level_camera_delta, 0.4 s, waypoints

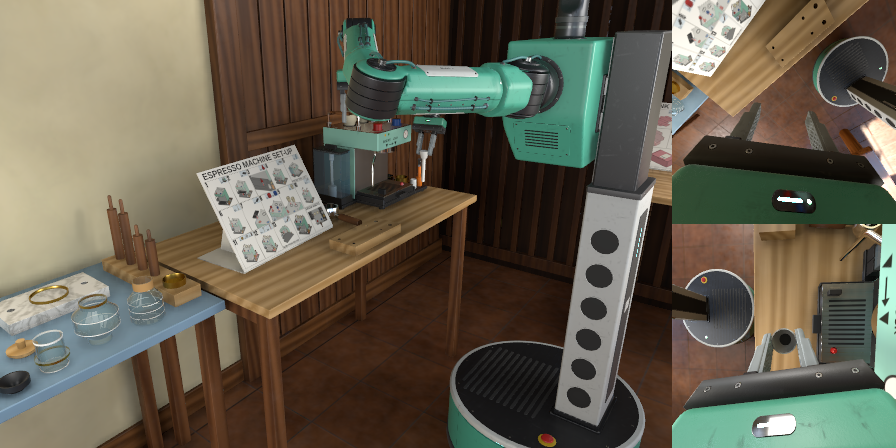R 308 424 1847, -21 90 -37, -87 0 50, 32. L 54 223 1383, -1 100 1, 100 1 1, 64. Base. Camera 628, -1 35 94, 100 2 0

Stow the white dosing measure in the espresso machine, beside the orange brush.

R532503592500510500490 L500500500 B499500500
